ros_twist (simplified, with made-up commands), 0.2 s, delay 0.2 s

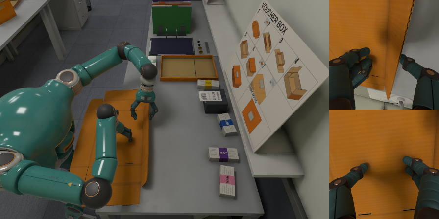R 365 78 23, 0 23 -97, 99 13 3, 73, tips 0 -42 147, 12 45 149, -12 52 149. L 464 178 80, -13 -27 -95, 97 16 -18, 54, tips 0 36 145, 12 -35 146, -12 -35 147. Base. Camera 683 -520 871, -11 69 -72, 99 15 -1

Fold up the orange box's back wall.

right_twist: {linear: {x: 0.000, y: -0.001, z: -0.014}, angular: {x: 0.00, y: 0.00, z: 0.00}}
right_gripper: {position: 0.099}
right_thumb: {thumb_x: 0.000, thumb_y: -0.013, thumb_z: -0.005}
right_index: {index_x: 0.000, index_y: 0.015, index_z: -0.001}
right_middle: {middle_x: 0.000, middle_y: 0.012, middle_z: -0.004}
left_twist: {linear: {x: 0.053, y: 0.011, z: -0.040}, angular: {x: -0.08, y: 0.37, z: 0.01}}
left_gripper: {position: 0.054}
left_thumb: {thumb_x: 0.000, thumb_y: 0.000, thumb_z: 0.000}
left_index: {index_x: 0.000, index_y: 0.000, index_z: 0.000}
left_middle: {middle_x: 0.000, middle_y: 0.000, middle_z: 0.000}
cmd_vel: {linear: {x: 0.000, y: 0.000}, angular: {z: 0.00}}
